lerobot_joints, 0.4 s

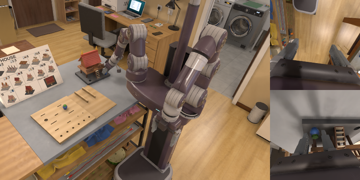R joints 116 20 87 46 81 19 -115, -70 -611 49, 11 -48 -87, 98 21 1, 38. L joints 4 -11 23 127 0 40 -4, 301 203 298, 1 0 -100, 0 100 0, 94. Torso joints 837. Base. Camera 867 450 1013, -62 -48 -63, -68 73 11
{"right_j1.pos": 116.4, "right_j2.pos": 19.9, "right_j3.pos": 87.4, "right_j4.pos": 45.6, "right_j5.pos": 80.7, "right_j6.pos": 18.7, "right_j7.pos": -114.8, "right_grip.pos": 41, "left_j1.pos": 4.0, "left_j2.pos": -10.7, "left_j3.pos": 22.9, "left_j4.pos": 127.1, "left_j5.pos": 0.5, "left_j6.pos": 40.4, "left_j7.pos": -4.4, "left_grip.pos": 100, "t1.pos": 837.2, "forward.pos": 0.0, "left.pos": 0.0, "turn_left.pos": 0.0}

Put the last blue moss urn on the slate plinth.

{"right_j1.pos": 115.4, "right_j2.pos": 15.9, "right_j3.pos": 72.1, "right_j4.pos": 66.7, "right_j5.pos": 70.5, "right_j6.pos": 18.5, "right_j7.pos": -105.0, "right_grip.pos": 41, "left_j1.pos": 3.9, "left_j2.pos": -11.6, "left_j3.pos": 24.5, "left_j4.pos": 126.2, "left_j5.pos": 0.5, "left_j6.pos": 40.6, "left_j7.pos": -4.4, "left_grip.pos": 100, "t1.pos": 837.8, "forward.pos": 0.1, "left.pos": 0.0, "turn_left.pos": 0.0}
